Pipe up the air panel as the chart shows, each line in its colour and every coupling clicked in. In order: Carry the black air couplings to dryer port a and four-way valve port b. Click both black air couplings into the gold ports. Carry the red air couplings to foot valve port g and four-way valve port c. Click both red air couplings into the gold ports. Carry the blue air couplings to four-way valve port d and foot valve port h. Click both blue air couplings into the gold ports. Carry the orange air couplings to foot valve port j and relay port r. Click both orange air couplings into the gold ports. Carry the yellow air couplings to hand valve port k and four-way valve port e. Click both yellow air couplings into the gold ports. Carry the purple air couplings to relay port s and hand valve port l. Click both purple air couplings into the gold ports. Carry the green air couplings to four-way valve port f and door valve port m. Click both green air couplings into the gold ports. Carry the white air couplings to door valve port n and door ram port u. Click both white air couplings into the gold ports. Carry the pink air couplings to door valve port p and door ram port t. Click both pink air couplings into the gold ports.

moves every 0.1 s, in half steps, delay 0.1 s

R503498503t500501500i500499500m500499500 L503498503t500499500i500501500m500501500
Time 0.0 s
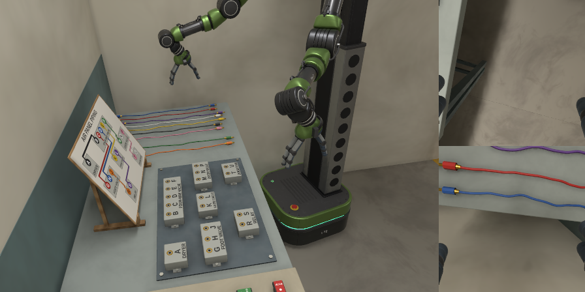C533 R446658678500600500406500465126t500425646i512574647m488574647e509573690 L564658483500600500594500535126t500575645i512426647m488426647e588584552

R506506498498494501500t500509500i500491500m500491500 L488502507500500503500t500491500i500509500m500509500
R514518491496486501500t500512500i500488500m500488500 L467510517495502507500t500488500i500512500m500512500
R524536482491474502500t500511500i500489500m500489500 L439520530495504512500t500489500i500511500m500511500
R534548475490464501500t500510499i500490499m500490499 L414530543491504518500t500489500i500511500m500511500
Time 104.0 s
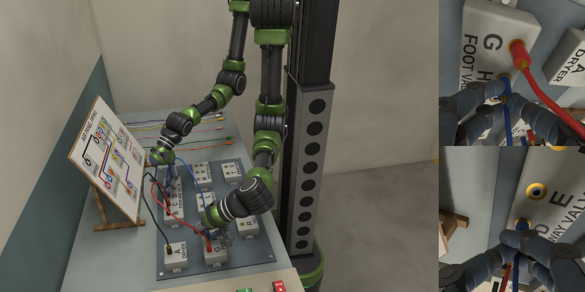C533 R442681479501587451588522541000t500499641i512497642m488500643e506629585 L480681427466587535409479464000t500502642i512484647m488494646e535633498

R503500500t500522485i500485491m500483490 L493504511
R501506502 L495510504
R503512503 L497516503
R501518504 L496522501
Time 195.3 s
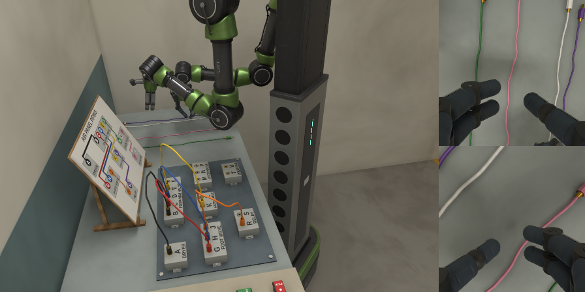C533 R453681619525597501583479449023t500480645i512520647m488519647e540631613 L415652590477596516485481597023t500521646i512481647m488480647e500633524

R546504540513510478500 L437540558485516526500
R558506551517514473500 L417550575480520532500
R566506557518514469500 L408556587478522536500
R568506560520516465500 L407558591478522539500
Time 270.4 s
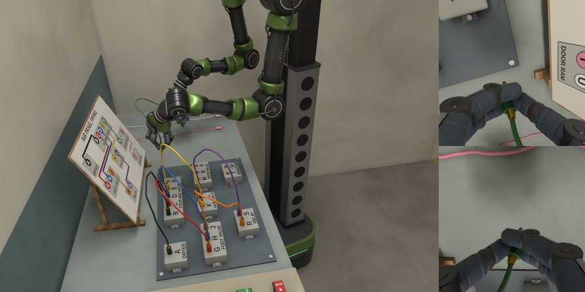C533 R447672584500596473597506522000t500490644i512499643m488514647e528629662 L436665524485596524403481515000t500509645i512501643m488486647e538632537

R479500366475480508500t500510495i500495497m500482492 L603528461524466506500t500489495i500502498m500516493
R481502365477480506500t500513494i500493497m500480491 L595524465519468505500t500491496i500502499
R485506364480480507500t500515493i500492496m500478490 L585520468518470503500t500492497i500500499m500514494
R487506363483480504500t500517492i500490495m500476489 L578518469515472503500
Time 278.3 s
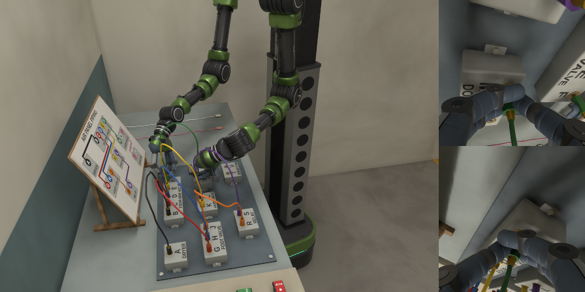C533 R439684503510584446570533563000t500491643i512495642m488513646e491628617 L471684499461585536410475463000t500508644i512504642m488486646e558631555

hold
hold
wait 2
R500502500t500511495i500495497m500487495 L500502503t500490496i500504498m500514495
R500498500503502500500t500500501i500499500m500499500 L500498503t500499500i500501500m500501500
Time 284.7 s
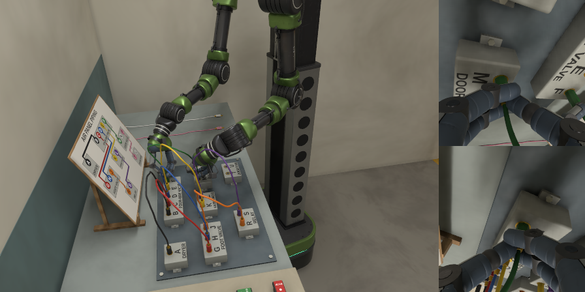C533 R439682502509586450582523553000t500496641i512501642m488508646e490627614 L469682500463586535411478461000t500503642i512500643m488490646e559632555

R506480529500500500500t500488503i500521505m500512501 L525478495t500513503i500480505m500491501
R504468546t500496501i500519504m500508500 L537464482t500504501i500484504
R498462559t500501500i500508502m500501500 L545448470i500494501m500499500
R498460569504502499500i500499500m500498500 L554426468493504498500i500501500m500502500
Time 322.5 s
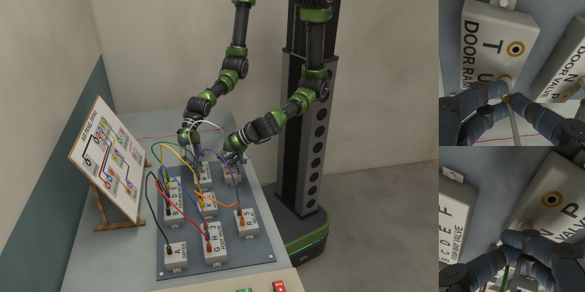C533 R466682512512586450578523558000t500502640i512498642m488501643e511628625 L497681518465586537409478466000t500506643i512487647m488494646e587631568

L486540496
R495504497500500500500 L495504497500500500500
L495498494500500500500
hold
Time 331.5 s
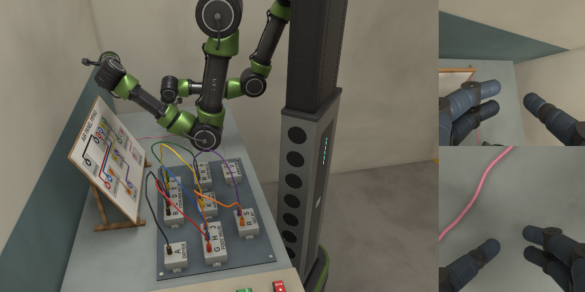C533 R444685589529596503579478442022t500480646i512519646m488519647e529628579 L390601547454557569514429569022t500520645i512481646m488481646e484632490

hold
hold
hold
hold
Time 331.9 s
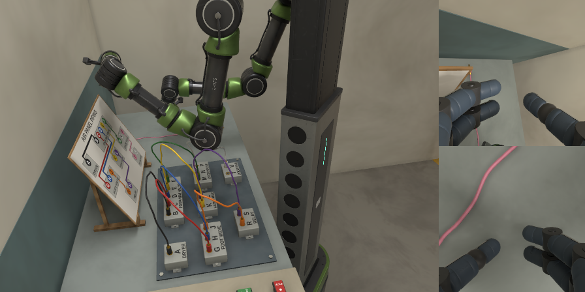C533 R445685590529596503579478442022t500480646i512519646m488519647e529627579 L390601548454557569514429569022t500520645i512481646m488481646e483632490

R504500502502500499500 L484504518496502501500
R508500504502502496500 L465508542490504501500
R515500508504502492500 L445512575484506500500
R516500510505504491500 L430514597480508501500
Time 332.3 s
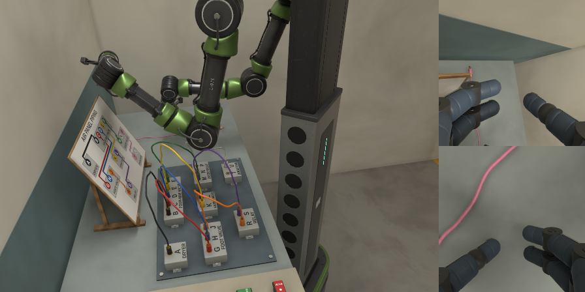C533 R445685589530595503578478442022t500480646i512519646m488519647e529627579 L387602551455559568515431570022t500520645i512481646m488481646e481631491

R520500512505504488500 L426514614477506501500
R522498510505504488500 L427514621474506503500
R525498511505504488500 L435514625474504503500
R526498512507504486500 L442516630473502505500
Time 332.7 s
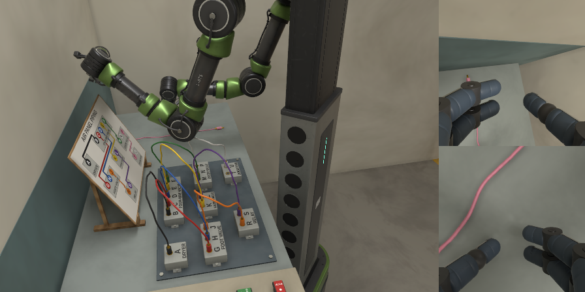C533 R448685591535593505576475440022t500480646i512519646m488519647e528627579 L376605566457566562518439577022t500520645i512481646m488481646e466626498

R529498513507504486500 L450520633471500506500
R530498514508504485500 L457526635470498507500
R534496516510506484500 L462538636468496511500
R538496518510506481500 L470550632466492513500
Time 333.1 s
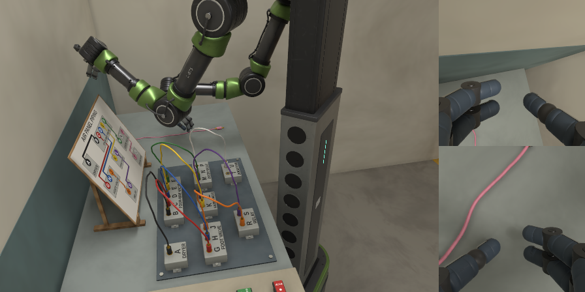C533 R452685593543590508572471437022t500480646i512519646m488519647e528627579 L366609589456575550520454586022t500520645i512481646m488481646e455619510

R545496520512506480500 L476566621464490520500
R549496521510506478500 L482582606462488524500
R556496523512508477500 L487600581461488528500
R557494525512508477500 L489614556460488531500
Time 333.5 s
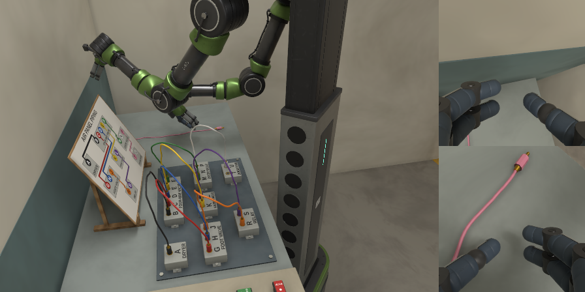C533 R459684597553584512566467433022t500480646i512519646m488519647e528627579 L361620608447578532518473595022t500520645i512481646m488481646e452612523

R560494525513508478500 L492624528463490534500
R560496525513508478500 L494634502464492535500
R562496524513508478500 L498638478466496534500
R563496526514508476500 L500638463466500534500
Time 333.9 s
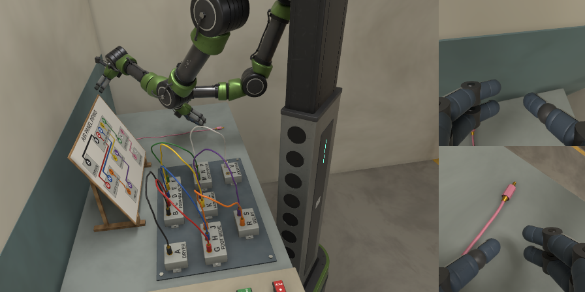C533 R469683601563576515559465427022t500480646i512519646m488519647e530628579 L358640612432572513516497599022t500520645i512481646m488481646e456612529

R563498526512508477500 L502636449467504533500
R564500527512508477500 L504634442469508528500
R566500529512508477500 L506632435469512526500
R567500530512508477500 L505626434470514520500
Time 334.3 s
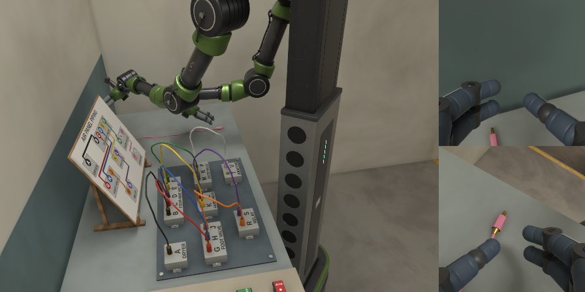C533 R479683605573566516551463422022t500480646i512519646m488519647e533629580 L358661604421561503516517597022t500520645i512481646m488481646e461616526

R566500529513508478500 L506612438472514516500
R559502524510508481500 L503592448476512512500
R547502518508506485500 L503568463482510507500
R533500514507504489500 L502544475487508503500
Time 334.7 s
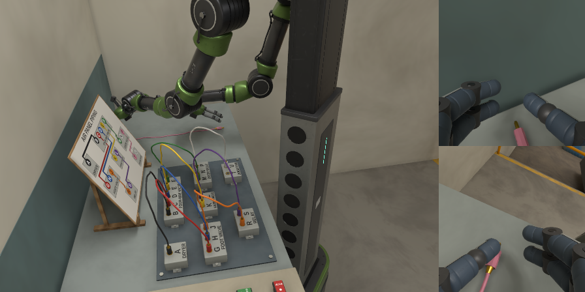C533 R488683609580557517544462418022t500480646i512519646m488519647e536630581 L358677596416554500521532593022t500520645i512481646m488481646e463619522

L503524487
R511500504 L502510493
hold
hold
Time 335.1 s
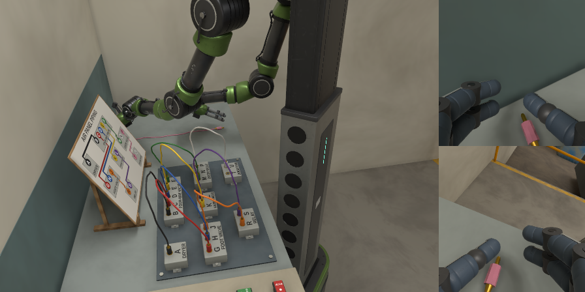C533 R492683611583553517541463417022t500480646i512519646m488519647e538630581 L358683593415553500523537590022t500520645i512481646m488481646e462618522

hold
hold
hold
L503496500
hold
hold
L504496499
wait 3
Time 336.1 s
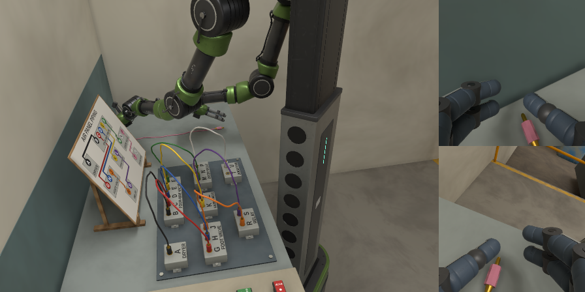C533 R492683611583553517541463417022t500480646i512519646m488519647e538630581 L358683593415553500524537590022t500520645i512481646m488481646e462619522

R493504501500502500500 L511504501498502501500
R483512501 L518512503
R474524503500504500500 L528524505500504503500
R471534503 L532534507501504502500
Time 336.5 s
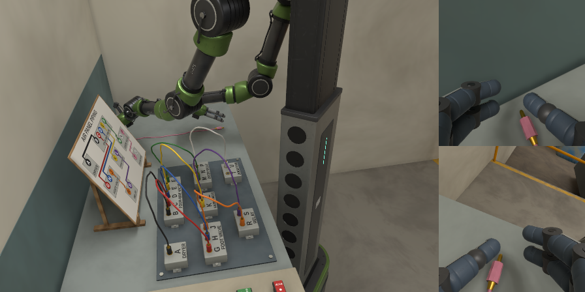C533 R491684611583553516540463416022t500480646i512519646m488519647e536630581 L360684593415553500524538589022t500520645i512481646m488481646e463619522

R477544501498504501500 L528544505
R487548500 L520550502500504500500
R496546498 L510546499
R500540500 L506540501
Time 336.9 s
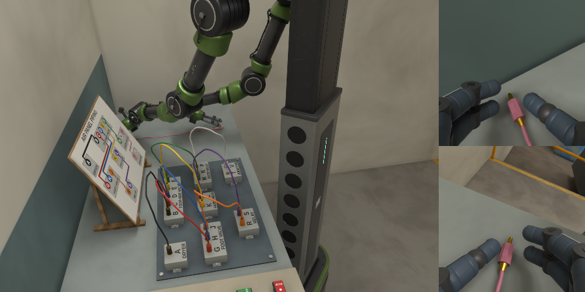C533 R487691612584553514538462416022t500480646i512519646m488519647e529627582 L364691594415553502526538589022t500520645i512481646m488481646e464619522

R500530500 L504528499
R502520499 L503518497
L503510497
R503508497 Lt500502501
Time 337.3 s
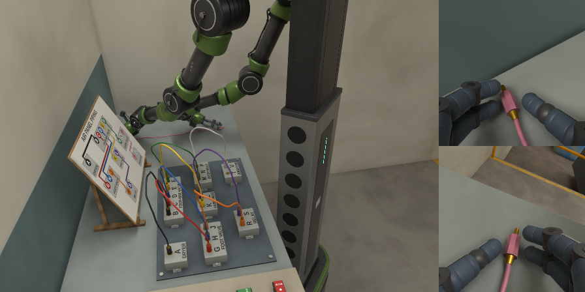C533 R487695612584553514538463416020t500482645i512519646m488519647e526626582 L364695595415552503526538589021t500519645i512481646m488481646e461616525

Rt500497501
Lt500503501
Rt500496501 Lt500504501
Rt500495502 Lt500505502
Rt500502501i500495500m500495500 Lt500498501i500504500m500504500
hold
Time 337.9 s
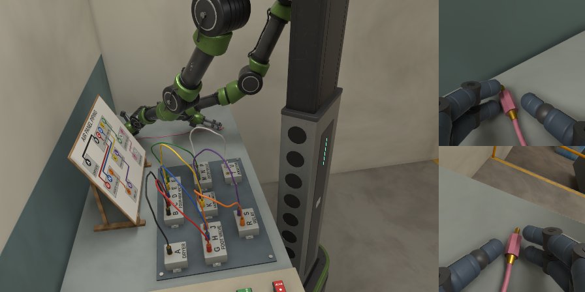C533 R487696612584553515538463415019t500483645i512519646m488519647e526626582 L364695595415552503526537589020t500518645i512481646m488481646e460616526

Rt500503501i500495500m500494500 Lt500497501
Rt500503501i500495500m500494500 Lt500497501i500504501m500504501
Rt500503501i500495500m500497500 Lt500497501i500504501m500504501
Rt500497501i500495500m500499499 Lt500502501i500505500m500499500
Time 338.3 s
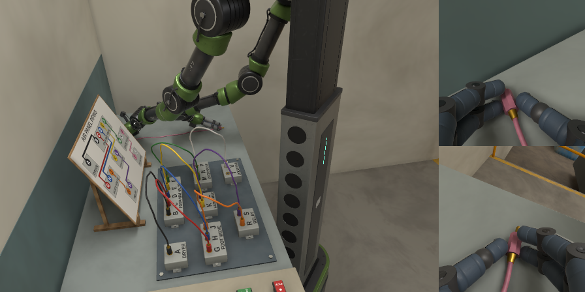C533 R486696612583553515538463416009t500488645i512513647m488514648e526626582 L364696595415552503526537589011t500512645i512485647m488484647e460616526

Ri500495500 Li500506499
Ri500495500m500499499 Li500506499m500499499
Ri500495500 Li500505500
Rt500504499i500497498m500495498 Li500504500
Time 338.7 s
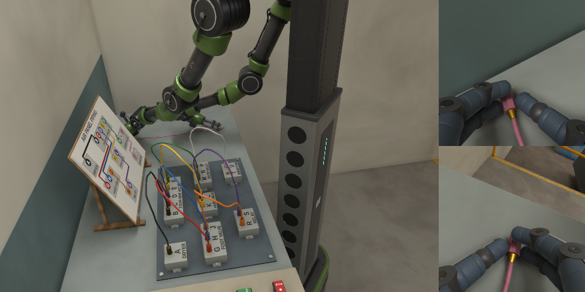C533 R486696612583553515538463416007t500487645i512508647m488515647e526626582 L364696595415552503526537589008t500512645i512491646m488483647e460616526

Rt500514494i500491495m500487495 Lt500500501i500499500m500501500
Rt500522488i500485491m500480491 Lt500490496i500507497m500509497
Rt500522487i500485491m500478490 Lt500481491i500514493m500517494
Rt500520489i500488494m500476489 Lt500476486i500519490m500522490
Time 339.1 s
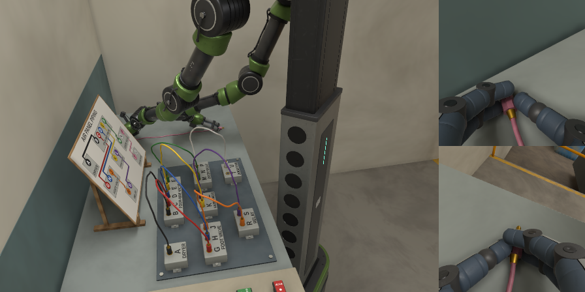C533 R487696612583553514538462416000t500492643i512499642m488515647e526626582 L364696595415552503526538589002t500509644i512495645m488484647e460616526

Ri500490495 Lt500480488i500514492m500523490
Rt500517491m500475488 Lt500482489i500512493m500524489
Ri500491495 Lt500483491m500525489
hold
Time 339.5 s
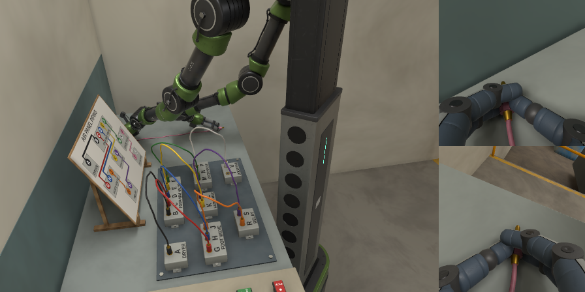C533 R487696612583553514538462416000t500493642i512498642m488515647e526626582 L364696594415552503526538589000t500506642i512501643m488483647e460616526

L503498497
hold
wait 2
R502492499 L504492499
R500480500 L504480499
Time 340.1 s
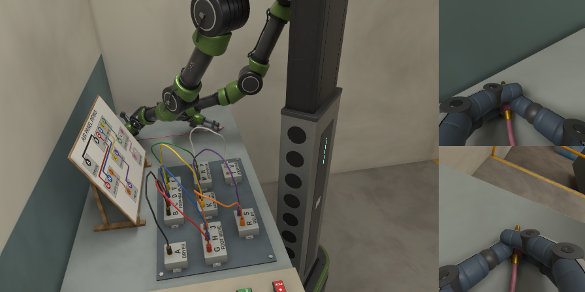C533 R487696612584553514538462416000t500493642i512498642m488515647e526626582 L364696594415552503526538589000t500506642i512501643m488484647e460616526

R496460498t500515493i500493496m500476489 L506458498t500485493i500509495m500524489
R487442497501500502500t500509497i500497499m500481492 L505434496502498499500t500491497i500505498m500519492
R483436496501500510500t500503500i500502501m500485494 L505424493502494490500t500497499i500501500m500514494
R479442494498502523500t500504499 L501428492506486479500t500496499
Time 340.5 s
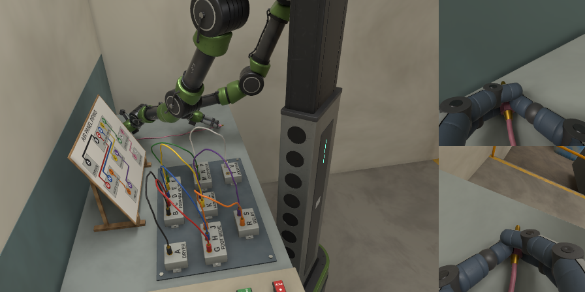C533 R486693612583553514538462416000t500492642i512498642m488515647e528627582 L364693594415553503526538589000t500506643i512501643m488484647e464619522

R476452494496502532500t500506498i500501500m500486494 L498436488510480468500t500495498
R472458492495502538500t500507497i500499499 L495438488512476461500t500493498m500513495
R468458490495500541500 L496430485514474460500
R466454487495500541500 L497418484515474459500
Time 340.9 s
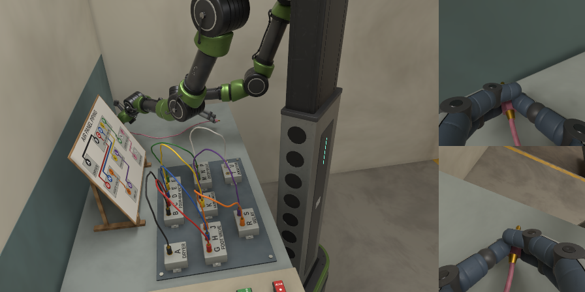C533 R482684611575565513543467416000t500490644i512500643m488514647e533629582 L364682593424564498523530593000t500509644i512500644m488485646e465620520

R465448483495498541500 L499404480516474460500
R462444480495496541500 L504390476518474462500
R460442477495494541500 L508378472518474462500
R458440475495494541500 L510366468517474465500t500490496i500505498m500516494
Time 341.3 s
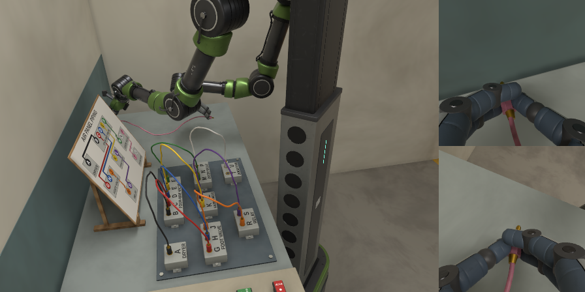C533 R475676608558581511550475417000t500490644i512499643m488514647e538630581 L364668590440580495515517597000t500508644i512500644m488484646e461619520

R458440472495494538500 L512360464517474467500t500487494i500507497m500518493
R460442471495492535500 L514358460518476472500t500485492i500508495m500520491
R459446469496490532500 L517360455518476475500t500483491i500510494m500522490
R457448468496490529500 L519362448518478477500t500481489i500511493m500524488
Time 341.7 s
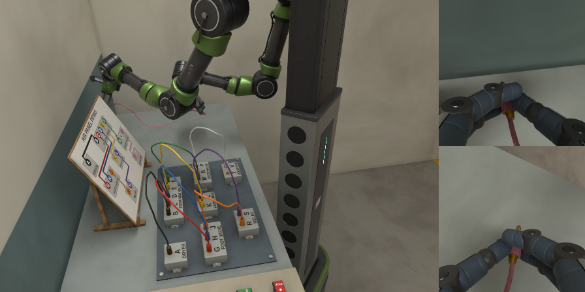C533 R468667604539591511558485420000t500490644i512499643m488514647e541631580 L366647585457590496503505600000t500508644i512501643m488484647e457617519

R456450466495490528500 L522364442517478480500t500481489i500511493m500526488
R455454465495488525500 L524370435514480483500
R452456464495488525500 L526374429516480484500
R448460463495486522500 L527378420515480487500t500482490i500511494
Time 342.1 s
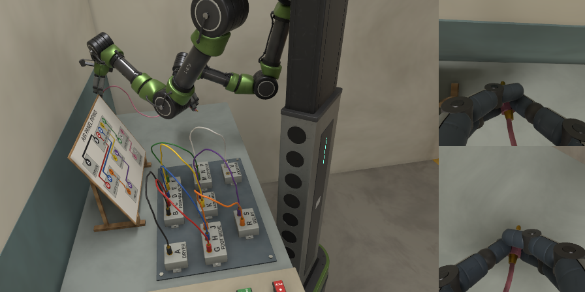C533 R461661600525596510563492423000t500490644i512499643m488514647e541631579 L369628577466594501493497600000t500507643i512502642m488484647e453615517

R444460461495486522500 L529386410515478487500
R440464459494486521500 L532396401514478488500
R434464459494486521500 L531408391512476490500
R430466460494484521500 L531422381511474488500
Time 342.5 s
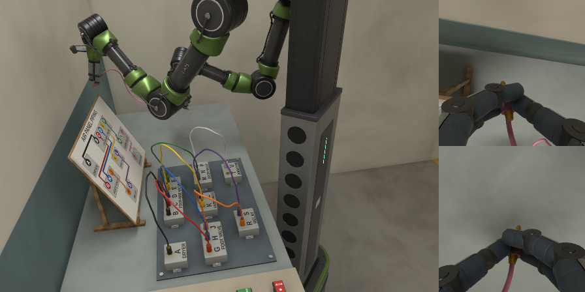C533 R452654594513599509569498428000t500490644i512499643m488514647e538630578 L373609565473596506481489598000t500506643i512503643m488484647e449614514

R431470464493486519500 L526442382508474488500
R439474470493488516500 L521462391507478486500
R455482480495490512500 L516478416505482491500
R474488491 L511488451
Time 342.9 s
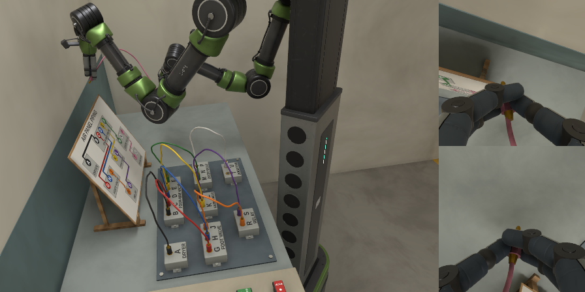C533 R441649587501600506575503434000t500490644i512499643m488514647e532628577 L377597547478597508467484593000t500506643i512503643m488484647e445614506

Lt500487494i500507496m500523489
Lt500493498i500502499m500518492
R503498500 Lt500496499i500501500m500516493
L503498500i500501500
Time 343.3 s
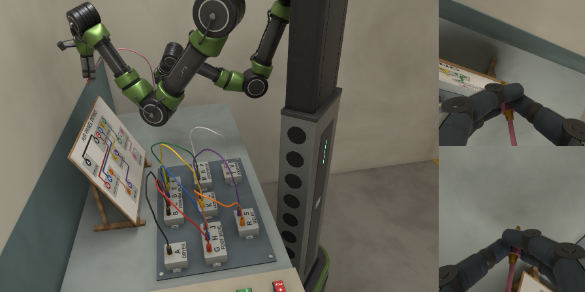C533 R436647585497600505577505436000t500490644i512499643m488514647e530628577 L379596538481598509461484591000t500507644i512502643m488484647e445614504

Lt500494498m500515494
hold
hold
R506498501 Lt500492497i500502499
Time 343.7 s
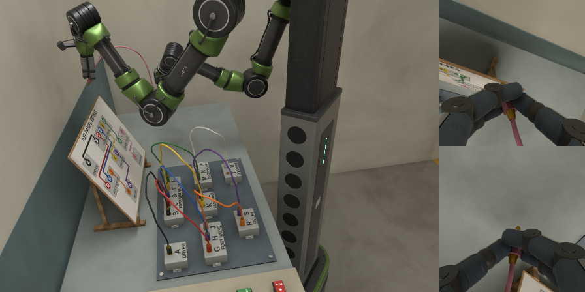C533 R436647585497600504577505436000t500490644i512499643m488514647e530628577 L379596538481598509461484591000t500509645i512501644m488485646e445614504

hold
hold
hold
hold
